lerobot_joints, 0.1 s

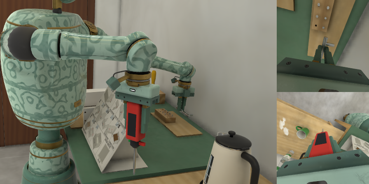R joints 108 52 -103 74 132 -107 -20, 546 -391 316, 4 -1 -100, -97 25 -4, 42. L joints 60 47 -57 62 101 -104 -9, 529 425 109, -3 -3 -100, 77 63 -4, 11. Torso joints 395. Base. Camera 784 -1136 644, -29 91 -28, 94 32 7
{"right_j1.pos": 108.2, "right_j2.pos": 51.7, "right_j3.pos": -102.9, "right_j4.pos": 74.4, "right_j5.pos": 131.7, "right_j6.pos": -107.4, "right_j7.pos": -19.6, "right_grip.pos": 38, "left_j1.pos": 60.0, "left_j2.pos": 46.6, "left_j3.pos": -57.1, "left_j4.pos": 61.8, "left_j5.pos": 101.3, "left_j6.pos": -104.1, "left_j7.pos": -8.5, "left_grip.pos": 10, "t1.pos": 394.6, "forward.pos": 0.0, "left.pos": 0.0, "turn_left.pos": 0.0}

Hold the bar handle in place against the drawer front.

{"right_j1.pos": 108.6, "right_j2.pos": 51.7, "right_j3.pos": -103.0, "right_j4.pos": 75.0, "right_j5.pos": 131.8, "right_j6.pos": -107.6, "right_j7.pos": -19.1, "right_grip.pos": 29, "left_j1.pos": 59.8, "left_j2.pos": 46.8, "left_j3.pos": -57.0, "left_j4.pos": 61.9, "left_j5.pos": 101.3, "left_j6.pos": -103.9, "left_j7.pos": -8.8, "left_grip.pos": 0, "t1.pos": 394.7, "forward.pos": -1.0, "left.pos": 1.6, "turn_left.pos": 0.5}
